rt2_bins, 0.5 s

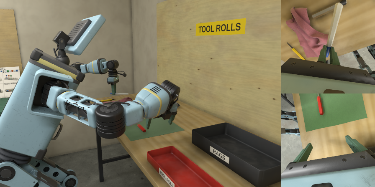R 516 -340 103, 2 47 -88, 100 -1 1, 110. L 494 339 115, -1 0 -100, -61 -80 0, 13. Base. Camera 50 -1236 501, 37 90 -24, 92 -39 -2

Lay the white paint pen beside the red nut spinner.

0 128 128 128 128 128 128 0 134 46 129 128 128 83 236 128 128 128
